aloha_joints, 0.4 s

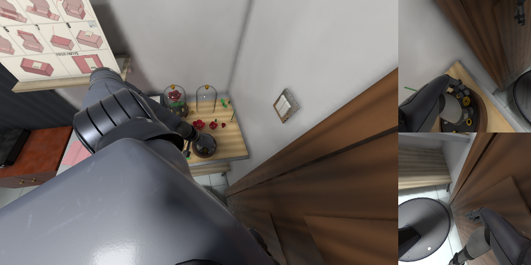R joints -46 5 -9 126 0 -68 3, 153 -164 807, -43 0 -90, 89 15 -43, 96, tips 15 -12 123, 21 106 124, 4 106 125, -13 107 122, -28 104 102. L joints 4 73 -62 123 9 -26 41, 294 243 858, -1 1 -100, -76 65 1, 28, tips 15 -25 125, 24 -68 125, 6 -68 125, -10 -40 66, -22 -39 60. Torso joints 842. Base. Head 51 60. Camera 92 52 1536, 31 38 -87, 77 -63 0
[0.065, 1.275, -1.086, 2.146, 0.158, -0.455, 0.709, 0.29, 0.015, -0.025, 0.125, 0.024, -0.068, 0.125, 0.006, -0.068, 0.125, -0.010, -0.040, 0.066, -0.022, -0.039, 0.060, -0.796, 0.095, -0.164, 2.200, 0.006, -1.193, 0.051, 1.00, 0.015, -0.012, 0.123, 0.021, 0.106, 0.124, 0.004, 0.106, 0.125, -0.013, 0.107, 0.122, -0.028, 0.104, 0.102, 0.842, 0.000, 0.000, 0.000, 0.885, 1.051]

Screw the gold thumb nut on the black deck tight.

[-0.287, 0.988, -0.779, 2.240, -0.272, -1.083, 1.371, 0.29, 0.015, -0.025, 0.125, 0.024, -0.068, 0.125, 0.006, -0.068, 0.125, -0.010, -0.040, 0.066, -0.021, -0.039, 0.059, -0.795, 0.096, -0.163, 2.199, 0.007, -1.193, 0.050, 1.00, 0.015, -0.012, 0.123, 0.021, 0.106, 0.124, 0.004, 0.106, 0.125, -0.013, 0.107, 0.122, -0.028, 0.104, 0.102, 0.842, 0.000, 0.000, 0.000, 0.883, 1.050]
